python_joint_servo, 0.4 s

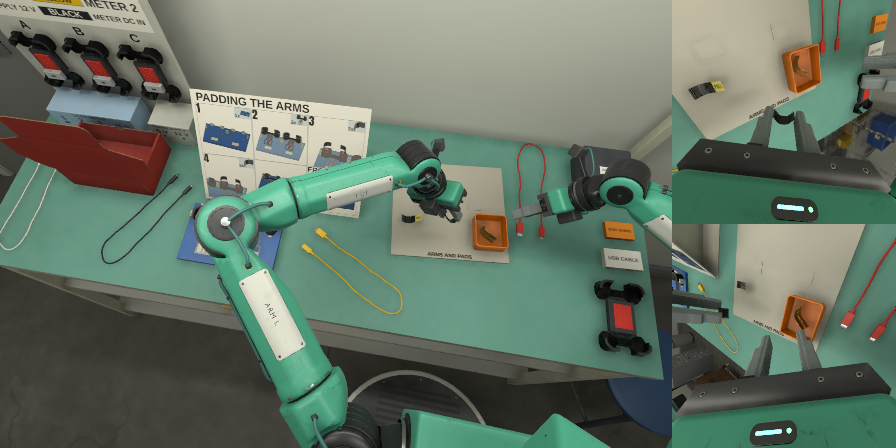R joints 89 37 -78 97 106 -73 31, 602 -57 157, 0 53 -85, 48 -74 -47, 34. L joints 110 43 -107 104 -57 59 33, 574 102 144, -2 -52 -86, -29 -82 50, 28. Torso joints 553. Base. Camera 145 272 996, 38 9 -92, 20 -98 -1
right.servo_j([1.557, 0.642, -1.363, 1.699, 1.858, -1.282, 0.544])
right.gripper.move(0.034)
left.servo_j([1.923, 0.752, -1.874, 1.808, -0.992, 1.022, 0.584])
left.gripper.move(0.028)
torso.move(0.553)
base.move(0.000, 0.000, 0.000)

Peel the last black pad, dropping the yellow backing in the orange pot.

right.servo_j([1.611, 0.465, -1.419, 1.621, 1.783, -1.353, 0.371])
left.servo_j([2.001, 0.834, -1.949, 1.836, -0.990, 1.089, 0.858])
left.gripper.move(0.027)
torso.move(0.548)
